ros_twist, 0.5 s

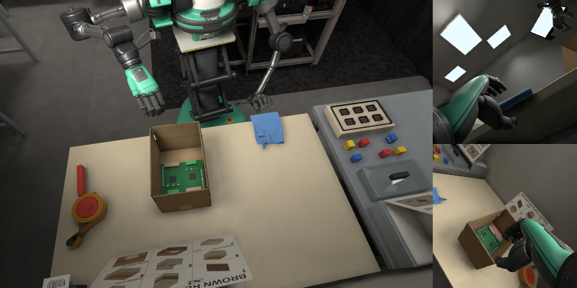R 499 -323 1095, 9 2 -100, 96 26 10, 45, tips 15 17 125, 21 77 125, 4 77 126, -12 77 121, -28 79 110. L 442 141 792, 97 -20 11, 11 -1 -99, 67, tips 15 -6 124, 21 -88 126, 4 -88 125, -13 -88 122, -28 -90 109. Base. Camera 1051 -308 1711, -48 17 -86, 33 94 0

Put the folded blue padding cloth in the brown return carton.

right_twist: {linear: {x: 0.000, y: 0.000, z: 0.000}, angular: {x: 0.00, y: 0.00, z: 0.00}}
right_gripper: {position: 0.045}
right_thumb: {thumb_x: 0.000, thumb_y: 0.000, thumb_z: 0.000}
right_index: {index_x: 0.000, index_y: 0.000, index_z: 0.000}
right_middle: {middle_x: 0.000, middle_y: 0.000, middle_z: 0.000}
right_ring: {ring_x: 0.000, ring_y: 0.000, ring_z: 0.000}
right_little: {little_x: 0.000, little_y: 0.000, little_z: 0.000}
left_twist: {linear: {x: 0.020, y: -0.005, z: 0.012}, angular: {x: 0.00, y: 0.00, z: 0.00}}
left_gripper: {position: 0.055}
left_thumb: {thumb_x: 0.002, thumb_y: -0.026, thumb_z: 0.000}
left_index: {index_x: 0.000, index_y: 0.014, index_z: 0.000}
left_middle: {middle_x: 0.000, middle_y: 0.008, middle_z: 0.000}
left_ring: {ring_x: 0.000, ring_y: 0.005, ring_z: 0.000}
left_little: {little_x: 0.000, little_y: 0.005, little_z: 0.000}
cmd_vel: {linear: {x: 0.000, y: 0.000}, angular: {z: 0.000}}
